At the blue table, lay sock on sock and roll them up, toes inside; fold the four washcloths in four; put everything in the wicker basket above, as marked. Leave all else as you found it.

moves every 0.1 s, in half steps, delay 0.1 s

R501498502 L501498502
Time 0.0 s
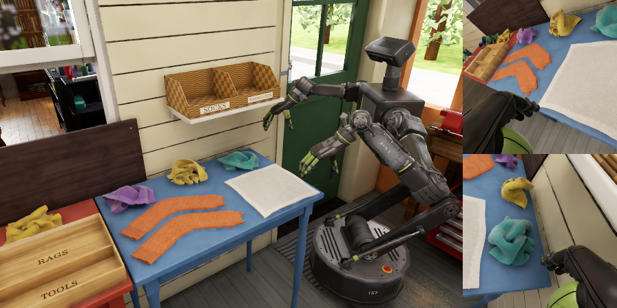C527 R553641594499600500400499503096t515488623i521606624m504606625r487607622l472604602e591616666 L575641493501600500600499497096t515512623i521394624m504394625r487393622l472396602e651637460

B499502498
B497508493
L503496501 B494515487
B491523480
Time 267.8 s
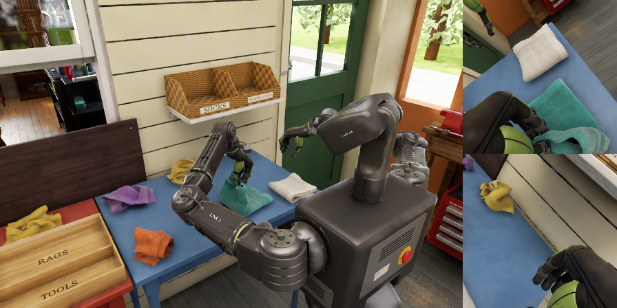C527 R559650551483598511417479552030t515524625i521569625m504570625r487570622l472572609e654623501 L507657501479596482424472441002t514461624i523444626m504444625r487451622l472450609e472628431

L543524530490500514500
L538528526491500513500e556482536
L530530521493500512500e550480530
L525528517495500510500e546486523
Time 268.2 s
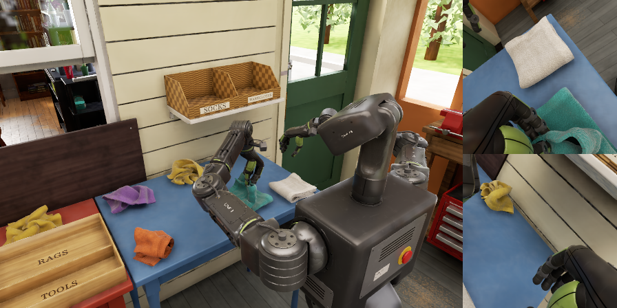C527 R559650551483598511417479552030t515524625i521569625m504570625r487570622l472572609e654624501 L517663508469591474428459444001t514461624i523444626m504444625r487451622l472450609e488624442

L520524513495502508500e541486519
L515524509496500505500e532488513
L510516505498500504500e521488508
L507508503e516492506
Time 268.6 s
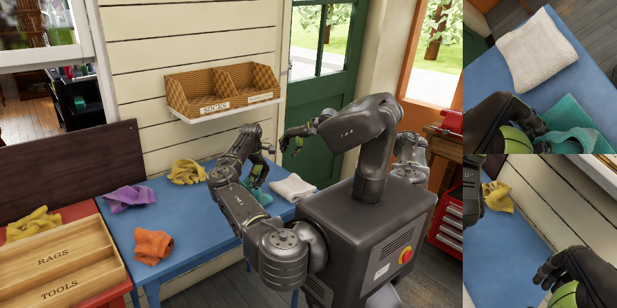C527 R559650551482598511417479552030t515524625i521569625m504570625r487570622l472572609e654623501 L521669511464588470430453446001t514461624i523444626m504444625r487451622l472450609e494621445

L502502499
hold
hold
hold
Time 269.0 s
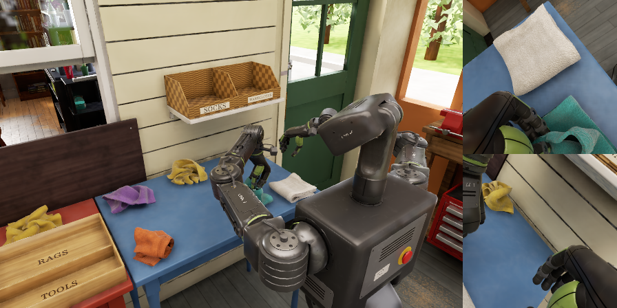C527 R559650551482598511417479552030t515524625i521569625m504570625r487570622l472572609e654623501 L522670512463588470431452446001t515461624i523444626m504444625r487451622l472450609e495620445

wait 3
L498498497
hold
hold
L500498496
hold
L502502499
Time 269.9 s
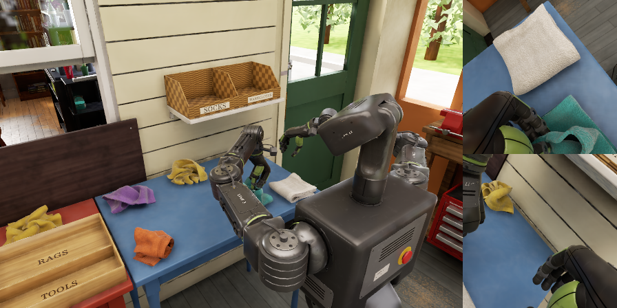C527 R559650551482598511417479552030t515524625i521569625m504570625r487570622l472572609e654623501 L521670512463588470431453446001t515461624i523444626m504444625r487451622l472450609e495621445

L506510501499500503500
L509514504498500504500
L510514505498502504500
L508510502
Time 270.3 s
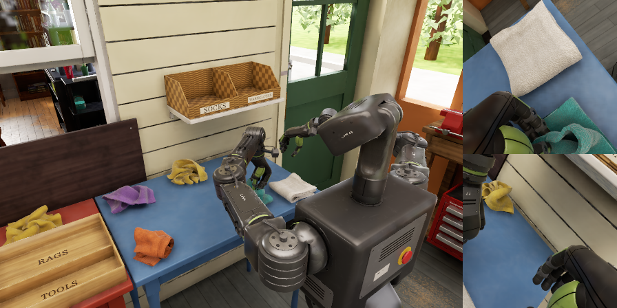C527 R559650551482598511417479552030t515524625i521569625m504570625r487570622l472572609e654623501 L523673513462587469431451446001t515461624i523444626m504444625r487451622l472450609e497621446

L503504498501500502500
hold
hold
hold
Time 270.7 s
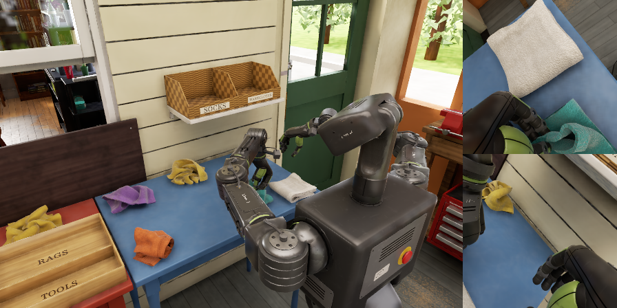C527 R559650551482598511417479552030t515524625i521569625m504570625r487570622l472572609e654623501 L523674513461587469432450447001t515461624i523444626m504444625r487451622l472450609e499622447

hold
Lt504474487i497516493m500508496r500498500l500498500
L501496497t502489495i498505497m500500499r500493500l499493501
L501494497t501507500i499493500m500491500r500482502l499486501
L502492499t501513501i500489500m500489500r500486500l500485500
L500492500t501515501i500490499m500490500r500493499l501491499
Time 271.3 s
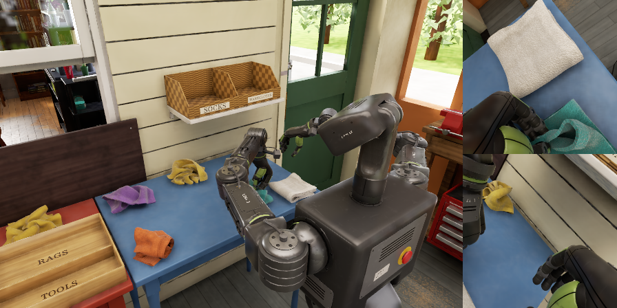C527 R559650551482598511417479552030t515524625i521569625m504570625r487570622l472572609e654623501 L524674513460587469432450447005t514461623i521441626m504441625r487443623l472442610e499622447

L499494498t500509500m500495500r500496499l501494499
L501494497t500503500i500498500m500499500
Lt500499500
L501496497i500501500l500499500
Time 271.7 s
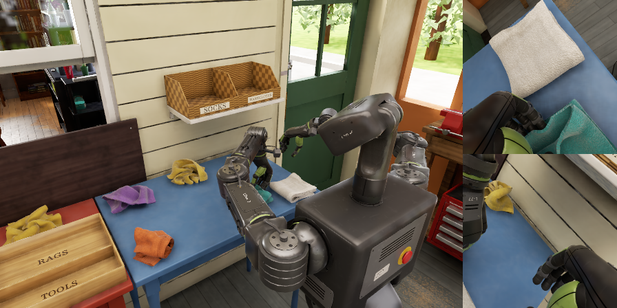C527 R559650551482598511417479552030t515524625i521569625m504570625r487570622l472572609e654623501 L524672514460587469432450447028t515475624i521432625m504432625r487433622l473431609e500621447

Li500501500
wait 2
L507494500t500510500i500491500m500491500r500490500l500490500
L515490505501502497500
L521482510502502496500m500493500
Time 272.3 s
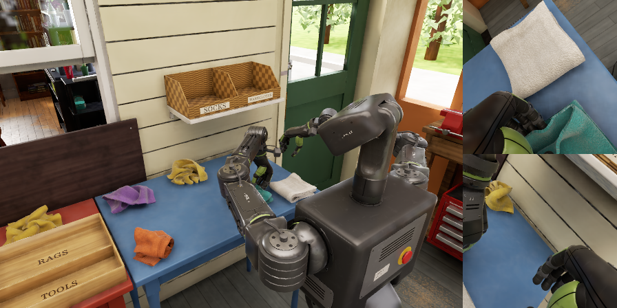C527 R559650551483598511417479552030t515524625i521569625m504570625r487570622l472572609e654623501 L525672514461587470432450447036t515478624i521428625m504427625r487427622l473424609e502621448

L523474514504498495500
L520468509510494489500
L512464504515490483500
L506460498517488482500e446470482
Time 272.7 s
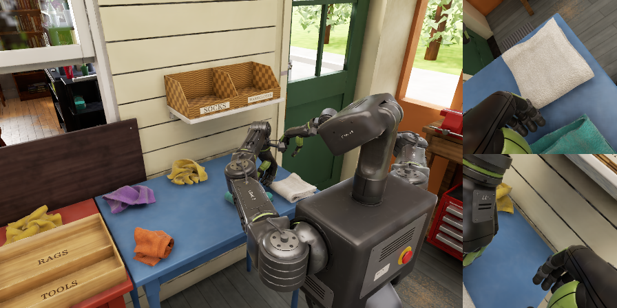C527 R559650551482598511417479552030t515524625i521569625m504570625r487570622l472572609e654623501 L530667517465590472430455444045t515483624i521424625m504423625r487423622l473421609e504619448

L506458494515488483500e448460481
L505464492512490485500
L503474493508492490500
L501486494504496495500
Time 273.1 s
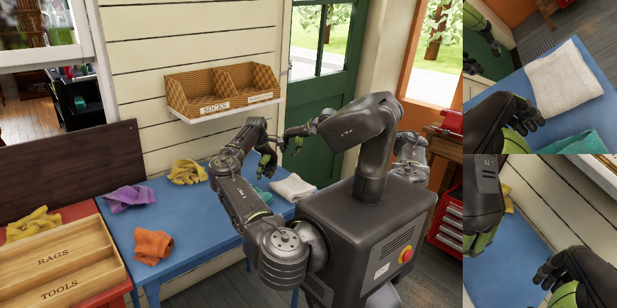C527 R559650551482598511417479552030t515524625i521569625m504570625r487570622l472572609e654623501 L531659517480596481431472433045t515483624i521424625m504423625r487423622l473421609e492613444

hold
hold
R494500502502496499500 L494494494502498499500
R489504505503492498500 L487490487506494501500
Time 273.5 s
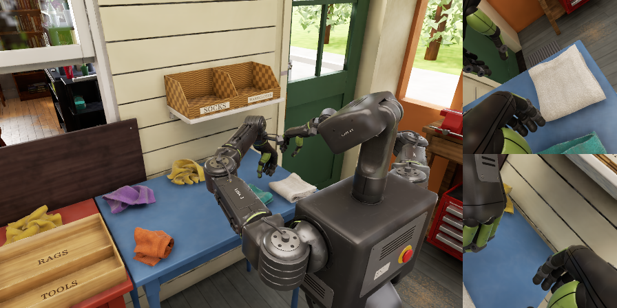C527 R559650551482598511417479552030t515524625i521569625m504570625r487570622l472572609e654623501 L532658517481596481431473432045t515483624i521424625m504423625r487423622l473421609e491613443

R478512510507486496500 L477484479509490504500
R469518515511480491500 L467478471512488504500
R462522519514476489500 L460476464515484505500
R459522521517474489500 L455474460516482506500e440474455
